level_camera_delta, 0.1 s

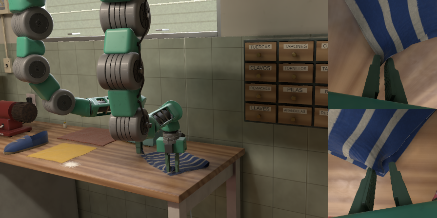R 9 570 1504, 1 100 0, 96 -1 -29, 25. L -139 570 1759, 0 100 0, -30 0 -96, 10. Base. Camera 579, -1 20 98, 100 5 0

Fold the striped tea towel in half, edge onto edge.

R500470500500500500519 L500470500500500500533 B500500500
